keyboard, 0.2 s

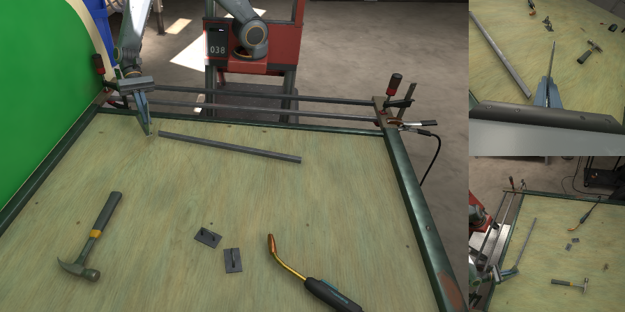R -321 699 943, 33 58 -75, -87 -12 -48, 4. Camera 793, 0 68 73, 100 0 0

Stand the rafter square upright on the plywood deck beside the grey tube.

> d27 s19 q2 x4
